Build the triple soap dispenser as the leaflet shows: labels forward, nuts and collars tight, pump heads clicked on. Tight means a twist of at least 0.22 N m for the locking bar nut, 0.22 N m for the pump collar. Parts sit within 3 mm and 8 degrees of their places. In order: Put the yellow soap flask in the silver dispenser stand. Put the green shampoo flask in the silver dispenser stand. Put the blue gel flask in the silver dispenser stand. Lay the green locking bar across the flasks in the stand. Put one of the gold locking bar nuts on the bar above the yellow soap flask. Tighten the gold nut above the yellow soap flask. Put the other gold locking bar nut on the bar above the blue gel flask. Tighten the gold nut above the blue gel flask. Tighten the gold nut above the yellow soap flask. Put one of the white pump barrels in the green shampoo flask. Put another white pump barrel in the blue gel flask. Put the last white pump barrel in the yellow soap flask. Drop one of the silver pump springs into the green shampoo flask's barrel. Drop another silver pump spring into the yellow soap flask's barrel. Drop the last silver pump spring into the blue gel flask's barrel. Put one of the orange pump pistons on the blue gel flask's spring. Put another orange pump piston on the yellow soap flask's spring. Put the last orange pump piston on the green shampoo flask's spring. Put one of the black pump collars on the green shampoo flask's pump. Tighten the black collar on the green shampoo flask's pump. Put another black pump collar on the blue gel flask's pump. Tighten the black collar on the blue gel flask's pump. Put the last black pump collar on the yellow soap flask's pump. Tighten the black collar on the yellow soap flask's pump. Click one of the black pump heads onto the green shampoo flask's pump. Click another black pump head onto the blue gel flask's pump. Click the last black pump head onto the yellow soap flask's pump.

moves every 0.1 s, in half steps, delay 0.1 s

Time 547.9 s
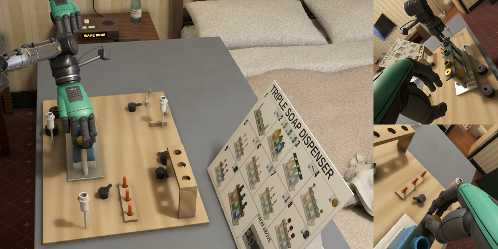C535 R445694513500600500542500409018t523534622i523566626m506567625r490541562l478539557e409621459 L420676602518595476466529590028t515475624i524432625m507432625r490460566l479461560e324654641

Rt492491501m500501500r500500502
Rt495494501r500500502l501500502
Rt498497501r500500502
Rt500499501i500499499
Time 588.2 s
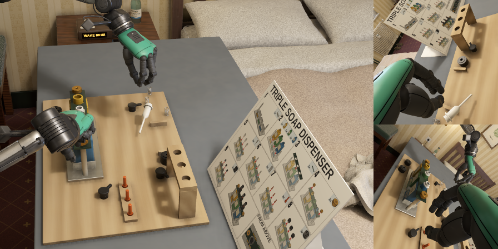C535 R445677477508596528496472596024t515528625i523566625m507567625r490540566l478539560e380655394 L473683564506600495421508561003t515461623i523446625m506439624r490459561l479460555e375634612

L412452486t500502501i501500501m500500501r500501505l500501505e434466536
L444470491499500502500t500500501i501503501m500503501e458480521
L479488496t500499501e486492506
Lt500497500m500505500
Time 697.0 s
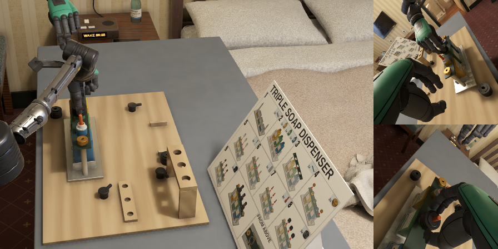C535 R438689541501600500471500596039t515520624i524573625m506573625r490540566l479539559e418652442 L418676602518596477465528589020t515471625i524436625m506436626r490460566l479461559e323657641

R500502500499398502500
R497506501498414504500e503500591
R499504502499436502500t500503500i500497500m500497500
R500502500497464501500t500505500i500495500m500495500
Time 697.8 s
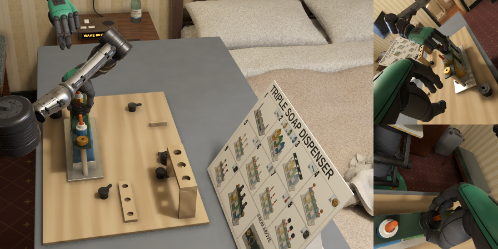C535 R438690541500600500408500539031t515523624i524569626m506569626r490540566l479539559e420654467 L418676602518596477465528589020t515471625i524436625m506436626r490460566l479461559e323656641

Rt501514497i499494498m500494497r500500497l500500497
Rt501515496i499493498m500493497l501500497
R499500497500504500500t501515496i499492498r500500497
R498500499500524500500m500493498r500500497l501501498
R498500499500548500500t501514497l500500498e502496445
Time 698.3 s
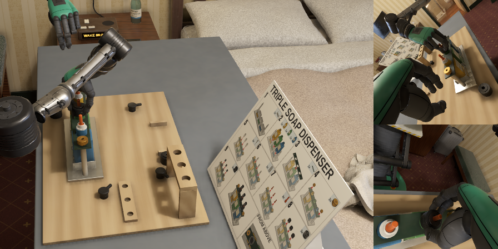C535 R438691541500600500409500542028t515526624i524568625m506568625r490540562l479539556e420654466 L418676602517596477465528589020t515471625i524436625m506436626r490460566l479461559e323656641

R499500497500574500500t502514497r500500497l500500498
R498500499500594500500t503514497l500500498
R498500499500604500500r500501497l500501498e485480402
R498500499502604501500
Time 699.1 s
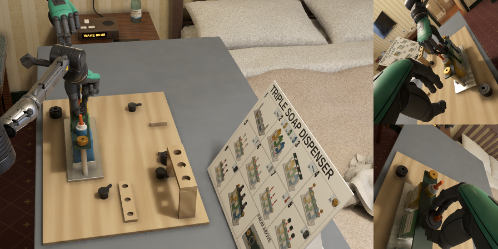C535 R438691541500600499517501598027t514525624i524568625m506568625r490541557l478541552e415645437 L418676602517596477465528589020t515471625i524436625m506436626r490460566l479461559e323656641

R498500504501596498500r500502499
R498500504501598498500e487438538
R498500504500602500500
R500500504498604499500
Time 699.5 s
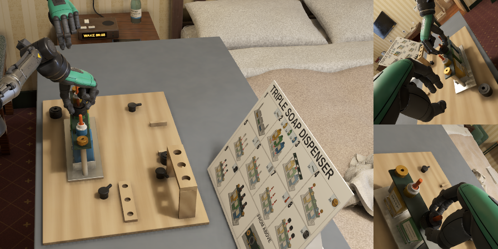C535 R438690542499600501577500564028t514525624i524568625m506568625r490543556l478541551e411632440 L418676602517596477465528589020t515471625i524436625m506436626r490460566l479461559e323657641

R500500504498606499500e493456593
R501500503499606497500
R501500503499606497500
R503500504498606499500e490494603
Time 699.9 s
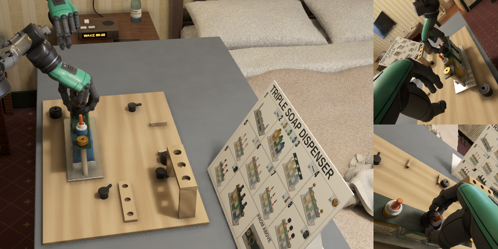C535 R438690542500600501600500493028t514525624i524568625m506568625r490543556l478541551e410624457 L418676602518596477465528589020t515471625i524436625m506436626r490460566l479461559e323656641

R503500504497606501500
R503500504498604499500t505515496
R503500504498604499500
R504500502500606500500e507558569
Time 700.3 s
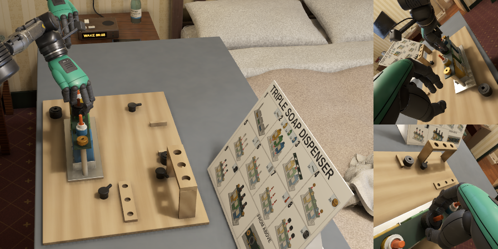C535 R438691542500600500567500426027t513525624i524568625m506568625r490543556l478541551e409625477 L418676602518596477465528589020t515471625i524436625m506436626r490460566l479461559e323656641

R503500499500606500500e496540565
R503502499499606502500e472508567
R502500501498592499500e464494560
R502498501498574499500e468496549
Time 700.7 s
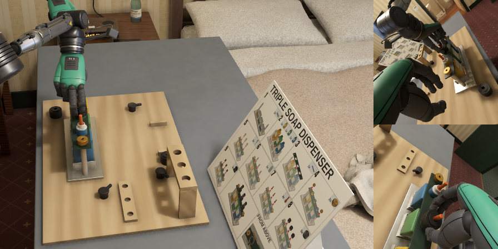C535 R438691542500600500497500400027t514526624i524568625m506568625r490543556l478541551e407631491 L418676602517596477465528589020t515471625i524436625m506436626r490460566l479461559e323656641

R502498501500548500500
hold
Re496498503
hold
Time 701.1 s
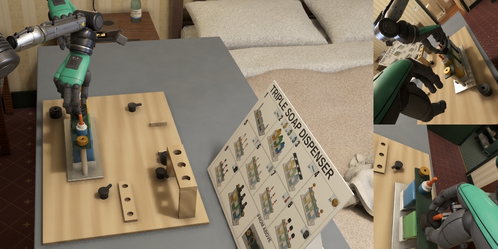C535 R438691542500600499470499405027t514526624i524568625m506568625r490543556l478541551e403632497 L418676602518596477465528589020t515471625i524436625m506436626r490460566l479461559e323657641

R502498501501502498500
hold
hold
Rt505513497
Rt502506499i499496499m500497499
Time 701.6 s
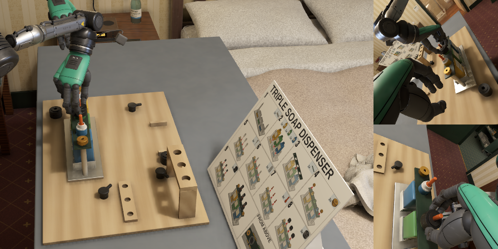C535 R438691542500600500469500405027t515526624i524568625m506568625r490543556l478541551e402631497 L418676602518596477465528589020t515471625i524436625m506436626r490460566l479461559e323656641

Rt499500500i500501500m500501500
Rt500499500
Rt500498500i500501500m500501500
Rt501498500i500502500m500502500
Rt500497500i500503500m500503500
Rm500503500
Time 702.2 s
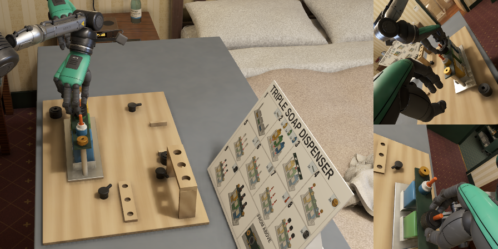C535 R438691542500600500469500405032t514524624i524571625m506571626r490543556l478541551e402631497 L418676602518596477465528589020t515471625i524436625m506436626r490460566l479461559e323656641

Rt500498500
R500500500
Rm500499500
R501498498499484502500m500500499r500498502l500499501
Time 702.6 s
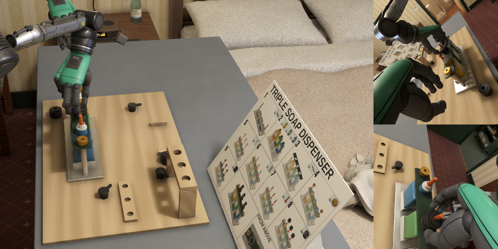C535 R439691542500600500469500405037t514521624i524573625m506574626r490543556l478541551e402631497 L418676602517596477465528589020t515471625i524436625m506436626r490460566l479461559e323656641

R501496498499462502500e509496482
R500494500500436500500r500499502l500500501e521496464
R500496500500414500500r500498503l501499503e531502444
R500496500500400500500t501499500m500500501r500499505e541516433
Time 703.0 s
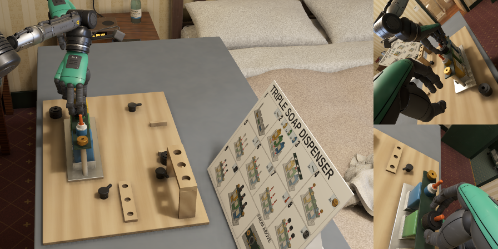C535 R439690542500600500495500400038t514521624i524573625m506574625r490541557l478541552e404630493 L418676602518596477465528589020t515471625i524436625m506436626r490460566l479461559e323656641

R501496503503396499500l501499506e526492432
R501498503503396499500
R498498499501398498500r500500502
R496498498501398498500r500500502l500500502
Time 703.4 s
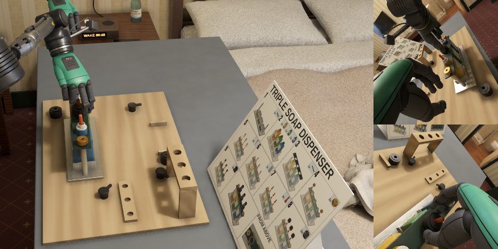C535 R439690542499600500565501424039t515520624i524573625m506574626r490540562l479539558e410629479 L418676602517596477465528589020t515471625i524436625m506436626r490460566l479461559e323656641

R496500498500396500500r500500502
R498502499500396500500r500500502
R498500499500398500500e506514404
R498500499500398500500
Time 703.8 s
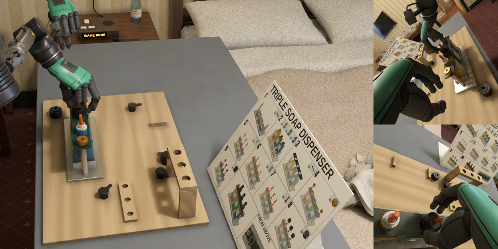C535 R438690542500600500599500490039t515520624i524573625m506574626r490540565l479539559e413628460 L418676602518596477465528589020t515471625i524436625m506436626r490460566l479461559e323656641

R497500496502396501500e501534406
R500500496502396501500
R500500496502396501500
R502502496502400501500e503548454
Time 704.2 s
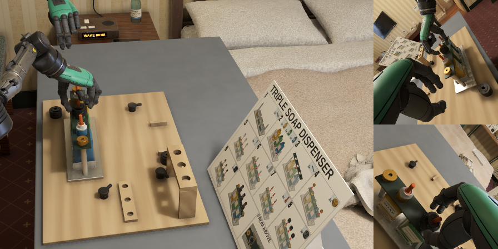C535 R438689542500600499579500561039t515520624i524573625m506574626r490540566l479539559e413635442 L418676602518596477465528589020t515471625i524436625m506436626r490460566l479461559e323656641

R503502499501404503500
R503500499501406503500
R501502498501404503500
R501502498501400503500
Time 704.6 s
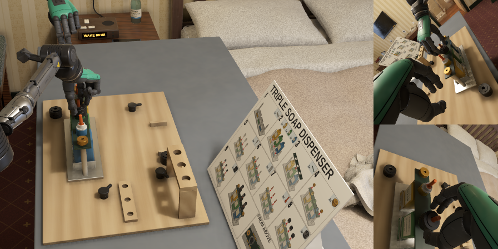C535 R438690541501600499519501598039t515520624i524573625m506574626r490540566l479539559e415645436 L418676602518596477465528589020t515471625i524436625m506436626r490460566l479461559e323656641

R502502501501398503500e522540563
R502500501501396503500
R500500500501394503500
R500504500499402502500e509506601
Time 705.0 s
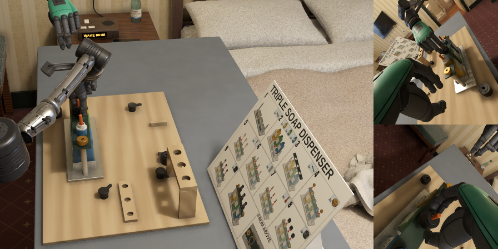C535 R439690541501600500448500586039t515520624i524574625m506574626r490540566l479539559e419654448 L418676602518596477465528589020t515471625i524436625m506436626r490460566l479461559e323656641

R499506502499420502500e501490586
R497504501497444501500t500504501i500495500m500495500
R498502499497472501500
Rt500504500i500495500m500494500
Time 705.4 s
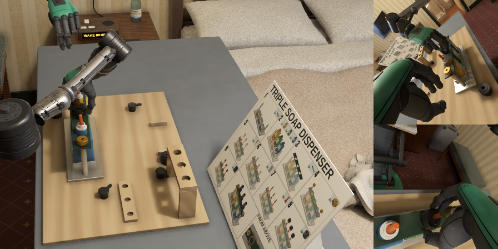C535 R439691541499600501409499542037t515521624i524572625m506573626r490540566l479539559e420654465 L418676602517596477465528589020t515471625i524436625m506436626r490460566l479461559e323657641

Rt500506500i500499500m500499500
hold
R501500498500500500500t500502500i499497500m500497499
Rt500506498i499493499m500493498r500500499l500500499
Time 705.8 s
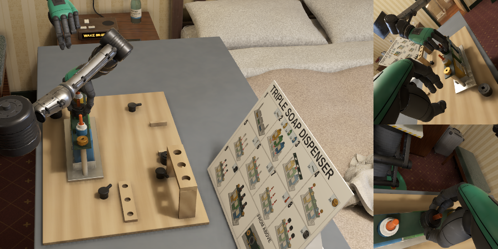C535 R439691541499600500408499539030t516526625i524571626m506570626r490540566l479539559e420654467 L418676602518596477465528589020t515471625i524436625m506436626r490460566l479461559e323656641

Rt500512496i499490498m500490497r500500497l501500497
R500500500500508500500t501515496
R501500498500530500500t501515496r500500497l501501497
R501500498500556500500r500500497e503496441
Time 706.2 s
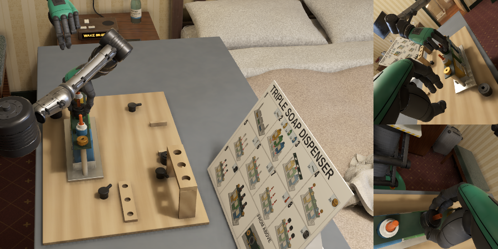C535 R438691541499600500410499543027t515526624i524569626m506568625r490540563l479539557e420654466 L418676602518596477465528589020t515471625i524436625m506436626r490460566l479461559e323657641

R499500497498582499500l500500498
R498500499500598500500t503514496r500500497l500500498
R498502499500604500500e484482404
R498500499500604500500r500501497l500501498
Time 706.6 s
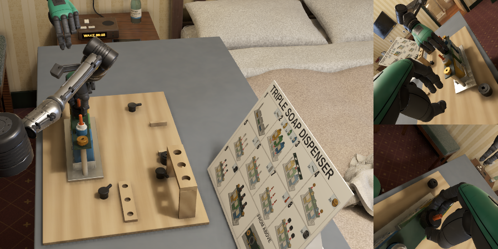C535 R438691541500600500451500587027t515526624i524569626m506568625r491540559l479540554e419654450 L418676602518596477465528589020t515471625i524436625m506436626r490460566l479461559e323657641

R497500501500604500500e475452435
R497500501503602499500
R499500502503598499500i498492498r499501499l500501498e477434479
R499500502500596500500
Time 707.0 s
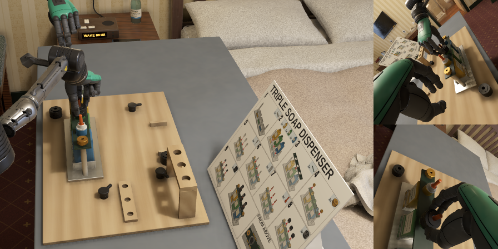C535 R438691541500600500523500597027t515526624i524568626m506567625r491541557l479541552e415644437 L418676602517596477465528589020t515471625i524436625m506436626r490460566l479461559e323656641

R498500504500596500500
R498502504500598500500t502515496r500502499e490442546
R500500504498602499500
R501500503498604499500
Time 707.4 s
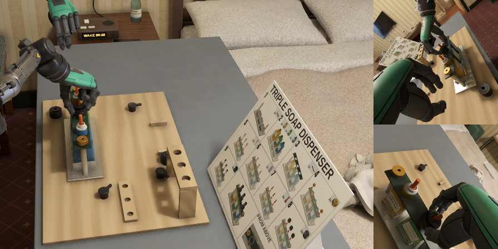C535 R438691542499600501580500559027t515525624i524568625m506567625r490542556l478542551e411632440 L418676602517596477465528589020t515471625i524436625m506436626r490460566l479461559e323656641

R503500504498606499500e494462596
R503500504498606499500
R503500504498606499500e491484605
R503500504499604502500t504517496m500495498
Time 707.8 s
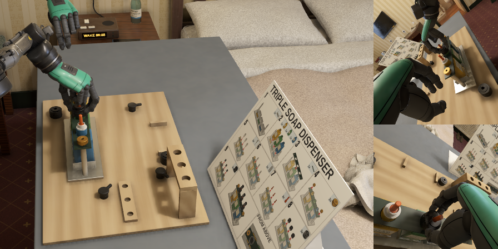C535 R438691542500600501599500487027t514524624i523567625m506566625r490543556l478542551e410624459 L418676602518596477465528589020t515471625i524436625m506436626r490460566l479461559e323657641

R503500504499604502500e489508596
R503500504499606502500
R504500505499606502500t506517496i500495498m500495499e503548578
R505500503499604502500
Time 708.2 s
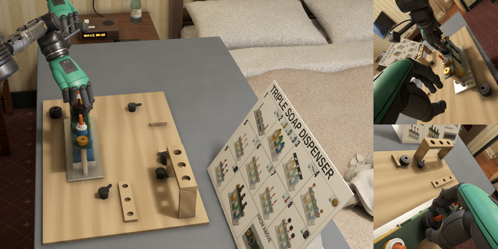C535 R438691542500600501563500422027t512525624i523567625m506567625r490543556l478542551e408625478 L418676602518596477465528589020t515471625i524436625m506436626r490460566l479461559e323656641

R504502500499604502500t508517496e488532566
R503502499499604502500e471506569
R504500500500588500500e468496558
R506500501502568501500e474498543
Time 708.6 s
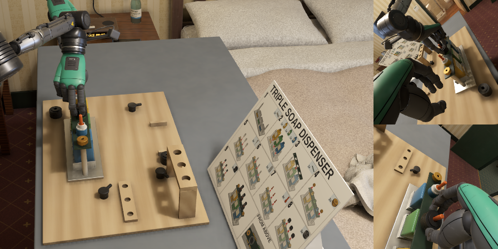C535 R438691542500600499493499400027t514525624i524567625m505567625r490543556l478542551e406632492 L418676602518596477465528589020t515471625i524436625m506436626r490460566l479461559e323656641

R506500501502540501500
Ri498492498
hold
hold
